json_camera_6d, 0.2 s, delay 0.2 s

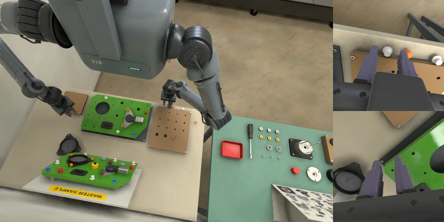R -555 9 1052, -5 40 91, 64 -69 34, 24. L 10 -54 1222, -5 40 92, 98 17 -2, 37. Base. Camera 1135, 5 -40 -92
{"right": {"position": [-0.555, 0.009, 1.052], "rotation": [-0.765, -0.603, 0.226, 0.642, -0.689, 0.337], "gripper": 0.024}, "left": {"position": [0.010, -0.054, 1.222], "rotation": [0.166, -0.902, 0.399, 0.985, 0.171, -0.023], "gripper": 0.037}, "base": [0.000, 0.000, 0.000]}

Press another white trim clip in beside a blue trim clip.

{"right": {"position": [-0.555, 0.009, 1.052], "rotation": [-0.765, -0.603, 0.226, 0.642, -0.689, 0.338], "gripper": 0.024}, "left": {"position": [0.010, -0.053, 1.225], "rotation": [0.159, -0.903, 0.399, 0.986, 0.165, -0.021], "gripper": 0.037}, "base": [0.000, 0.000, 0.000]}
